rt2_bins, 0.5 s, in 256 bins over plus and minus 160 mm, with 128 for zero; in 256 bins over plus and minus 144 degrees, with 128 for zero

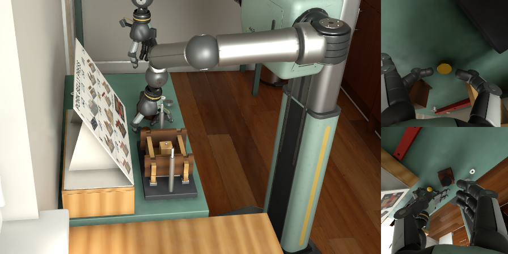R 418 -310 221, 0 0 -100, -83 -56 -1, 49, tips 0 -34 145, 23 33 147, 0 32 147, -23 32 147. L 445 -187 14, 8 -19 -98, 94 34 1, 40, tips 0 30 129, 23 -101 130, 0 -28 130, -23 -101 130. Base. Camera 1033 1304 1078, -38 -74 -55, -91 42 6

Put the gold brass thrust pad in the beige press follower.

0 128 128 128 128 128 128 157 128 128 128 128 128 128 128 128 128 128 128 128 128 128 119 128 128 128 177 128 126 128 128 128 128 128 129 128 128 128 128 128 128 128
